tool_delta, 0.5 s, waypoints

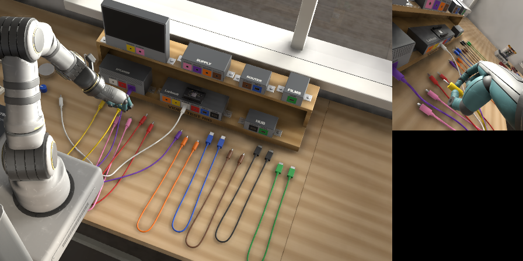R -167 1288 937, 8 99 8, 95 -5 -32, 1, tips 14 29 91, 16 47 92, 6 38 52. Base. Camera 2160, 3 83 56, 100 -4 0

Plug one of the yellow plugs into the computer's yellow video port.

R486613516479496504499t502513493i503486491m500500500 B500500500
